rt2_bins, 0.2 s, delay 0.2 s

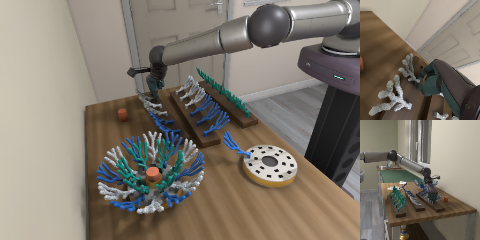R 641 -318 41, -5 0 -100, 7 -100 0, 0, tips 15 37 124, 16 58 125, 7 44 71, -10 41 63, -21 39 56. Base. Camera 810 531 508, -25 -78 -57, -94 34 -6

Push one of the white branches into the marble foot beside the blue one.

0 127 130 142 128 128 127 255 127 128 129 128 128 128 128 128 126 128 128 127 128 128 127 128 128 128
